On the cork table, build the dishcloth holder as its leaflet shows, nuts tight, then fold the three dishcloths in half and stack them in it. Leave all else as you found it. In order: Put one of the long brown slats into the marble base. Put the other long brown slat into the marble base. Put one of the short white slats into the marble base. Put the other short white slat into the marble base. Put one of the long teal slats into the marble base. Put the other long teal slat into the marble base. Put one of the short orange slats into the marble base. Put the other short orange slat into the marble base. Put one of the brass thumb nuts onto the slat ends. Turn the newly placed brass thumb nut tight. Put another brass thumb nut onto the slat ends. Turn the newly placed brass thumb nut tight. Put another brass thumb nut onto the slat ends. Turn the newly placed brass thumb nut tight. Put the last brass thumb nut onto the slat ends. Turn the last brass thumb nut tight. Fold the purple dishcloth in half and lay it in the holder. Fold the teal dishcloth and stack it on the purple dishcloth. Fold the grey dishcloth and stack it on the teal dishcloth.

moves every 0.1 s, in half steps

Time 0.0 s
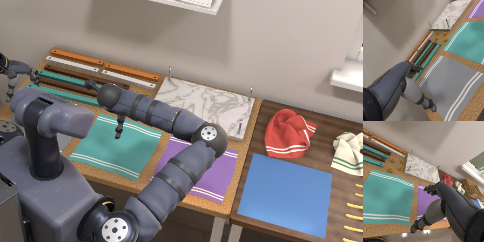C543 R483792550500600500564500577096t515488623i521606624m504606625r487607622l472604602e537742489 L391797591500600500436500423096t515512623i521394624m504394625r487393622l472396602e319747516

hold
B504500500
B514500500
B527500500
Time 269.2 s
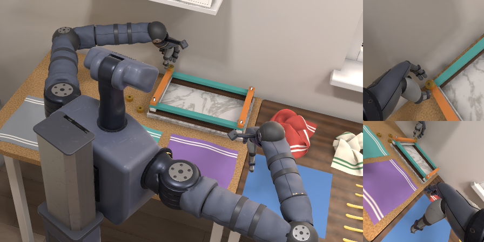C543 R577801535500600500497500600096t515488623i521606624m504606625r487607622l472604602e591767433 L514813662499600500458500409036t515479624i523428626m506427625r490460566l478461560e423771628

L504500498500482500500
L501500498500480500500
L501500498500480500500
L501502498500482500500
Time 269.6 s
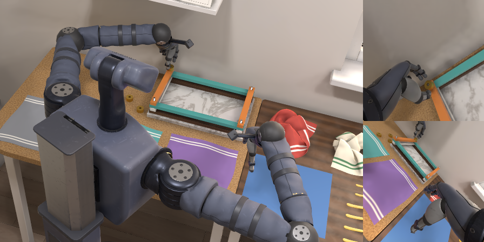C543 R577801535500600500497500600096t515488623i521606624m504606625r487607622l472604602e591767433 L515813661500600500472500404036t515479624i523428626m506427625r490460566l478461560e427771628

L503502500501484498500
L503500500500486500500
L501500498500488500500
L501500498500492500500
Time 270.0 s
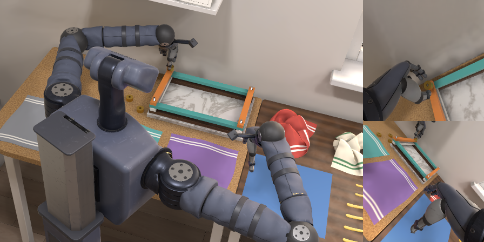C543 R577801535500600500497500600096t515488623i521606624m504606625r487607622l472604602e591767433 L515813661500600500483500402036t515479624i523428626m506427625r490460566l478461560e430771628

L501500498500496500500
hold
hold
L498502499
L498506499
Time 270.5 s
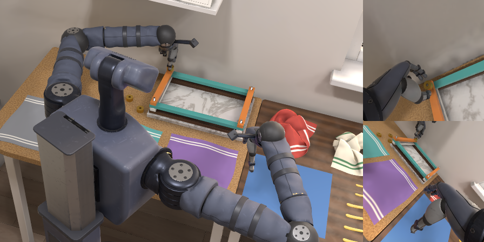C543 R577801535500600500497500600096t515488623i521606624m504606625r487607622l472604602e591767433 L515813661500600500484500401036t515479624i523428626m506427625r490460566l478461560e430771628

L498508499
L498510499
L500512500
L500510500
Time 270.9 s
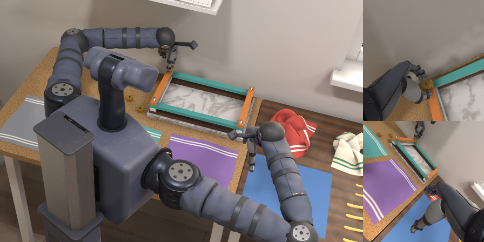C543 R577801535500600500497500600096t515488623i521606624m504606625r487607622l472604602e591767433 L515815661500600500484500401036t515479624i523428626m506427625r490460566l478461560e430772628

L500508500
L500508500
L500506500
hold
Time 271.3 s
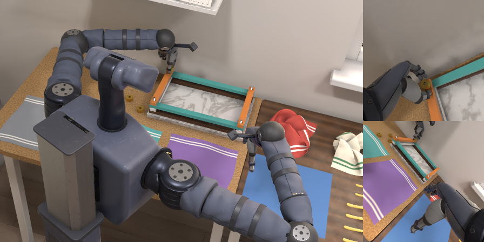C543 R577801535500600500497500600096t515488623i521606624m504606625r487607622l472604602e591767433 L515817661500600500484500401036t515479624i523428626m506427625r490460566l478461560e430773628

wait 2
Lt500495500i500506500m500505500
hold
Lt500495500i500507500m500505500
Lt500496500i500507500m500505500
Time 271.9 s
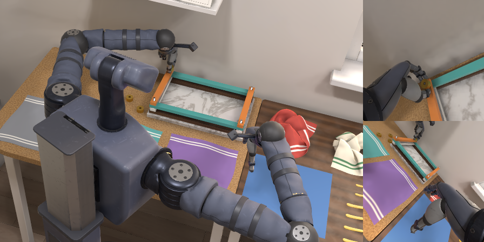C543 R577801535500600500497500600096t515488623i521606624m504606625r487607622l472604602e591767433 L515817661500600500484500401027t515474624i523433626m506432625r490460566l478461560e430773628

Lt500496500i500507500m500505500
Lt500496500i500502499m500505500
L498502499t500500499i500503499m500501500
Lt501488497i499509497m500506498r500500499l501500499
Lt502476492i498516495m499511495r500500497l501500497
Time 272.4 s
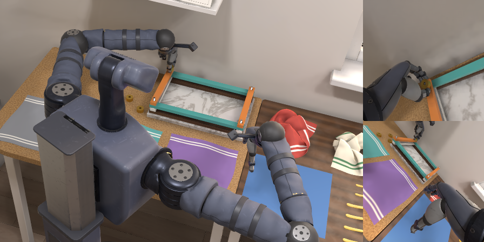C543 R577801535500600500497500600096t515488623i521606624m504606625r487607622l472604602e591767433 L515817661500600500484500401021t515472624i524436626m506435626r490460566l479461560e430773628

Lt503467487i497520493m499516492
Lr500500497
Li496520493m499516493r500500497l500500498
Ll500500498
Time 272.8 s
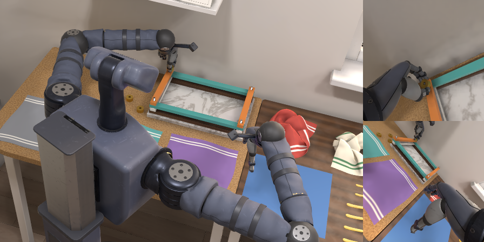C543 R577801535500600500497500600096t515488623i521606624m504606625r487607622l472604602e591767433 L515817661500600500484500401018t515470624i524437626m505436625r491460562l479460556e430773628

Lr500500497l500500498
Lr499500497l500499498
L498500499500502500500
L498500499500506500500r500499497l500499498
L497500500500508500500
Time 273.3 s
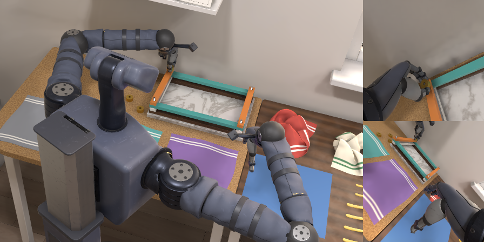C543 R577801535500600500497500600096t515488623i521606624m504606625r487607622l472604602e591767433 L515817661500600501482501402018t515470624i523437626m505437625r490460559l478459553e429773628

L497500500500508500500
L498500499500510500500m501515493r500499499l500499498
L498500499500510500500e490494500
L498500499499510502500e490492500
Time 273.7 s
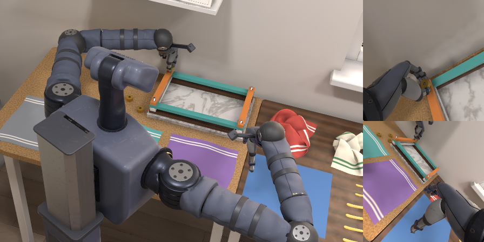C543 R577801535500600500497500600096t515488623i521606624m504606625r487607622l472604602e591767433 L515817661500600501476501403018t517470624i523437626m506437625r490458557l478458551e428772628

L498500499499510502500t500469487r499499499
L500500500500508500500
hold
L498500499500504500500
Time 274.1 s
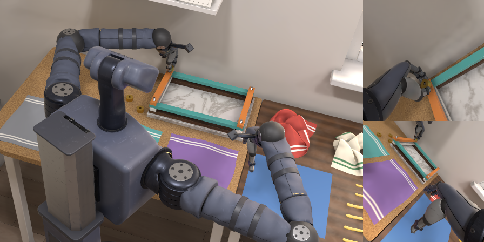C543 R577801535500600500497500600096t515488623i521606624m504606625r487607622l472604602e591767433 L515817661500600500471500404018t518470624i523437626m506437625r490458556l478458551e427772628

L498500499500504500500
L501500498500504500500
L501500498500504500500t498469487i497521492m499514494
L500500497500506500500
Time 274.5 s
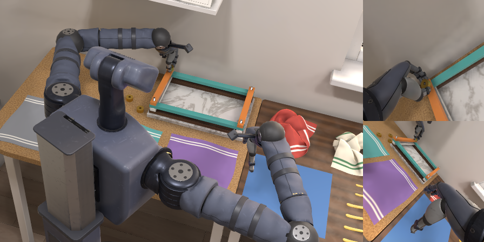C543 R577801535500600500497500600096t515488623i521606624m504606625r487607622l472604602e591767433 L515817661500600500469500405018t518470624i523437626m506437625r490458556l478458551e426772628

L498500499500508500500
L500500500500510500500
L498500499500512500500t497469487
L498500499500512500500
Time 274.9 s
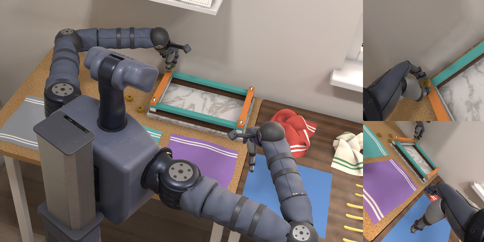C543 R577801535500600500497500600096t515488623i521606624m504606625r487607622l472604602e591767433 L515817661500600501463501407018t518470624i523437626m505438625r490458556l478458551e425772628

L501500498500510500500
L500500497500508500500t496469487
L498500499500506500500
L498500499500506500500
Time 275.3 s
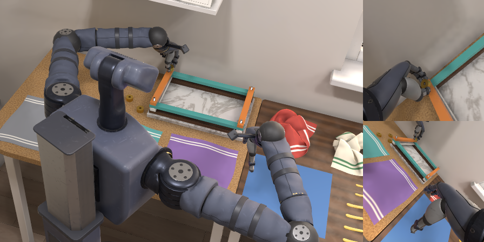C543 R577801535500600500497500600096t515488623i521606624m504606625r487607622l472604602e591767433 L515817661500600501458501409018t517470624i523437626m505437625r490458556l478458551e424772628

hold
L498500499499504502500t495469487
L500500500499504502500
L498500499500504500500
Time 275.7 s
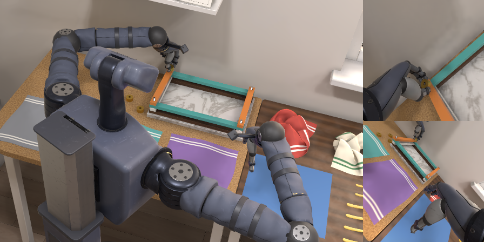C543 R577801535500600500497500600096t515488623i521606624m504606625r487607622l472604602e591767433 L515817661500600500456500410018t517470624i523437626m505438625r490458556l478458551e423772628

L498500499500506500500
hold
L498500499500504500500t494469487
L498500499500504500500
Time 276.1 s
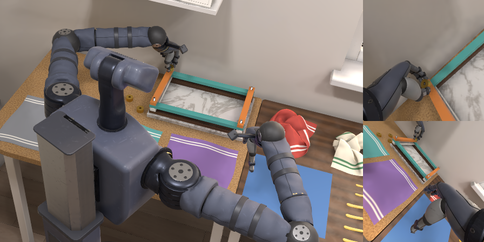C543 R577801535500600500497500600096t515488623i521606624m504606625r487607622l472604602e591767433 L515817661500600500454500411018t517470624i523437626m505438625r490458556l478458551e423772628

L498500499500506500500
L500500500500500500500
Lt493469487i498521492
hold
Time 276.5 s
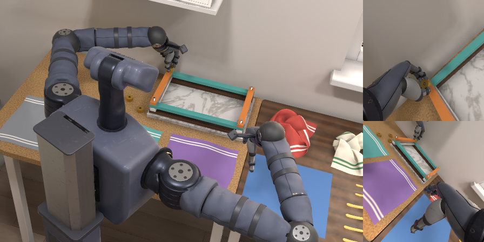C543 R577801535500600500497500600096t515488623i521606624m504606625r487607622l472604602e591767433 L515817661500600501454501411018t517470624i523437626m505437625r490458556l478458551e423773628

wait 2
Lt496479493i498513496m500509496
Lt499495499i499503499m500502499
Lt500501500i500499500m500499500
Lt500502500i500497500m500498500
Lt499503500i500497500m500497500
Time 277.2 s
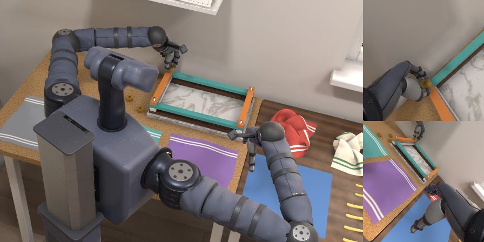C543 R577801535500600500497500600096t515488623i521606624m504606625r487607622l472604602e591767433 L515817661500600500454500411022t517472624i524435626m505436625r490458556l478458551e423773628

Lt499505500i499494500m500495500r500500501l500500501
Lt498509500i499491499m500491500r500500503l500502504
Lt498509500i500493499m501494500r500501503l500501503
Lt498508500i500497499r500502507l501502505
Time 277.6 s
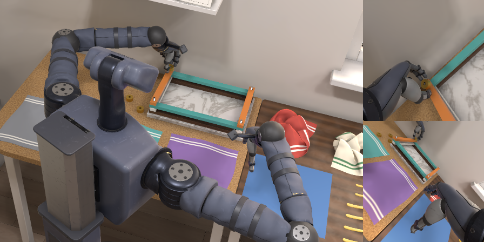C543 R577801535500600500497500600096t515488623i521606624m504606625r487607622l472604602e591767433 L515817661500600500454500411037t516480624i524427626m505428625r490458559l478460554e423773628

Ll501500503
Lr500500504l500500503
Lt499500500r500500502l500500502
Lr500500502
Lt499498500
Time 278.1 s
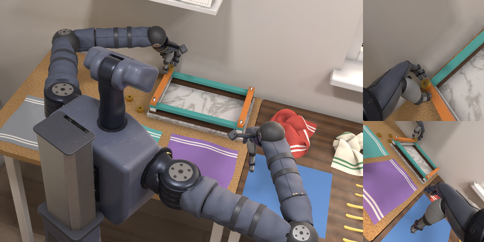C543 R577801535500600500497500600096t515488623i521606624m504606625r487607622l472604602e591767433 L515817661500600500454500411041t514484624i524427625m506427625r490460565l478460558e423773628

L500498500l501500501
L500494500t500497500
L500490500t501497500
L498484499l500501501
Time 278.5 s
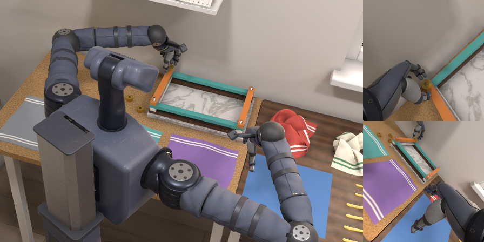C543 R577801535500600500497500600096t515488623i521606624m504606625r487607622l472604602e591767433 L515816661500600500454500411039t514481624i524427625m506427625r490460566l479460559e423772628

L498480499t501498500
L498476496
L499476494
hold
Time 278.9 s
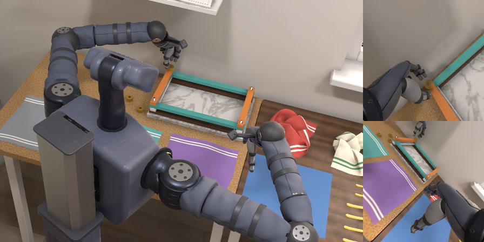C543 R577801535500600500497500600096t515488623i521606624m504606625r487607622l472604602e591767433 L515811660500600501454501411037t515479624i524427625m506427625r490460566l478461560e423771628

hold
L500500500
hold
L497498498
L490496490
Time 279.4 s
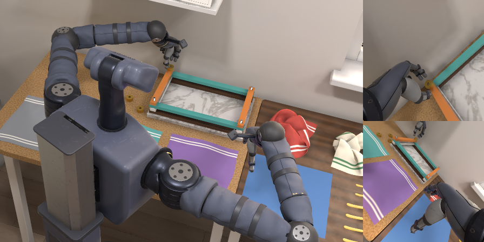C543 R577801535500600500497500600096t515488623i521606624m504606625r487607622l472604602e591767433 L514811660500600500454500411037t515479624i524427625m506427625r490460566l478461560e422770628

L481494482
L470490474
L462490464
L458492454
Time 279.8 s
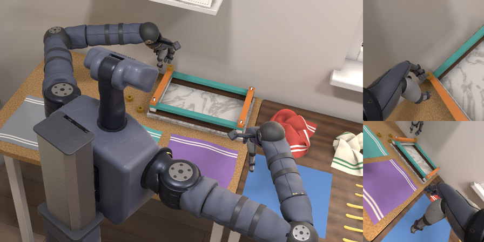C543 R577801535500600500497500600096t515488623i521606624m504606625r487607622l472604602e591767433 L507809653500600501454501411037t515479624i524427625m506427625r490460566l478461560e416770627

L454496445500502500500e450492489
L454502443499504502500
L454504443499506502500
L455506441497506500500
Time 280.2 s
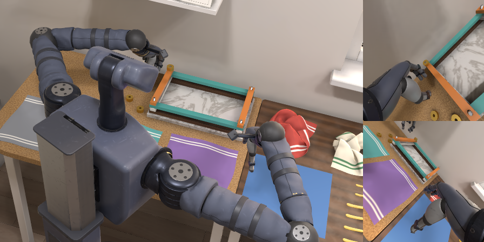C543 R577801535500600500497500600096t515488623i521606624m504606625r487607622l472604602e591767433 L497809640500600501451501413037t515479624i524427625m506427625r490460566l478461560e405769624

L456506442497506500500
L460506450499504502500
L467504458499504502500
L476502469
